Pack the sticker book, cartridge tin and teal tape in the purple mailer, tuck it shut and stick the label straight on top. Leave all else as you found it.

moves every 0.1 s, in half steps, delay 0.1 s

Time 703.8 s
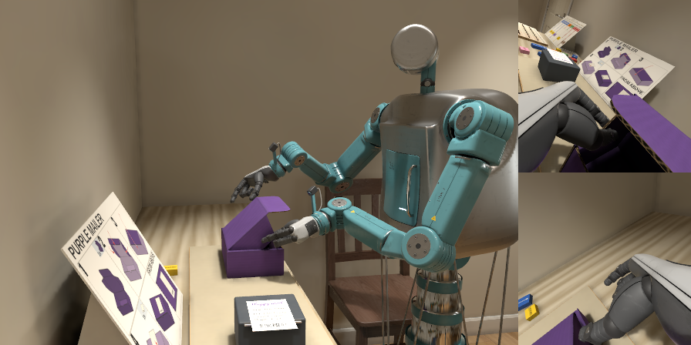C508 R487575596458564435430523567052t515501624i515592625m507544574e574569659 L506589530408535517518500598000t515464625i517450625m506455563e596583491

R464490449504478470500
R465492446503476468500
R465496446501476469500
R469500446502476471500
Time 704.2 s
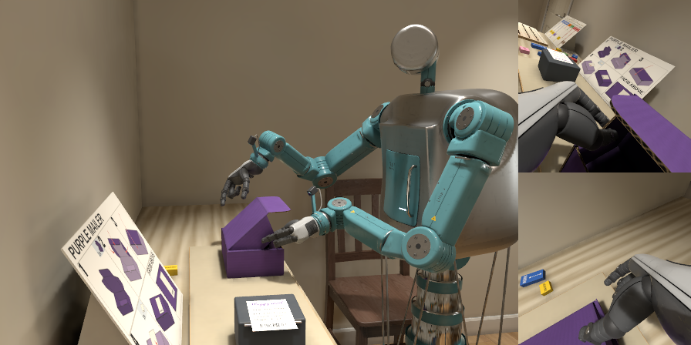C508 R480573585485571431426538555052t515501624i515592625m507544574e558563649 L506590530408535517518500598000t515464625i517450625m506455563e596584491

R478508446505476472500
R485518446505478472500
R490524446502478471500
R492528445502478471500
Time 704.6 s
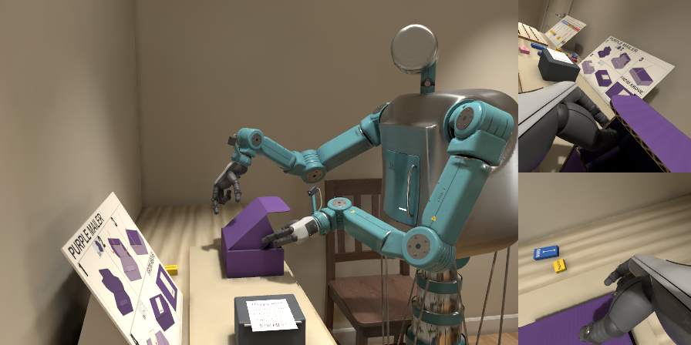C508 R477576573513573433427553544052t515501624i515592625m507544574e546555636 L506590530408535517518500598000t515464625i517450625m506455563e596584491

R493530447503478473500
R493532451502480476500
R498538464501486481500
R504542479502492487500
